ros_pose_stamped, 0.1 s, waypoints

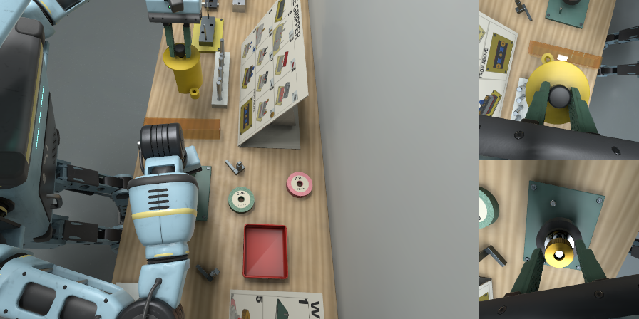R 399 -114 93, 0 -1 -100, -98 -19 0, 44. L 450 159 254, -7 -34 -94, -98 20 0, 27. Camera 480 -383 777, 10 40 -91, 98 -18 3
right_pose: {position: {x: 0.3992, y: -0.1140, z: 0.0934}, orientation: {x: 0.772, y: -0.635, z: 0.003, w: 0.001}}
right_gripper: {position: 0.0443}
left_pose: {position: {x: 0.4496, y: 0.1587, z: 0.2536}, orientation: {x: 0.624, y: -0.761, z: 0.111, w: 0.137}}
left_gripper: {position: 0.0267}

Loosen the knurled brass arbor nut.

right_pose: {position: {x: 0.3993, y: -0.1139, z: 0.0941}, orientation: {x: 0.770, y: -0.638, z: 0.003, w: 0.001}}
left_pose: {position: {x: 0.4498, y: 0.1588, z: 0.2544}, orientation: {x: 0.624, y: -0.762, z: 0.112, w: 0.136}}
left_gripper: {position: 0.0000}
